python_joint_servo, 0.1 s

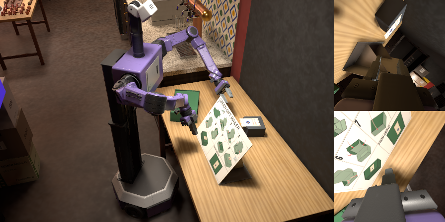R joints 114 36 49 132 -97 -81 143, 426 -143 144, 43 -13 -89, -29 -96 0, 0. L joints 103 65 38 103 60 -33 -29, 550 213 160, 58 -77 -27, 50 7 86, 47. Torso joints 810. Base. Camera 712 -1333 1279, -28 73 -62, 94 33 -3
right.servo_j([1.992, 0.623, 0.856, 2.299, -1.686, -1.416, 2.487])
right.gripper.move(0.000)
left.servo_j([1.804, 1.140, 0.656, 1.805, 1.055, -0.574, -0.511])
left.gripper.move(0.047)
torso.move(0.810)
base.move(0.000, 0.000, 0.000)

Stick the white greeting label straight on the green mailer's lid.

right.servo_j([1.992, 0.624, 0.856, 2.299, -1.686, -1.416, 2.487])
left.servo_j([1.689, 0.980, 0.810, 1.714, 1.266, -0.370, -0.561])
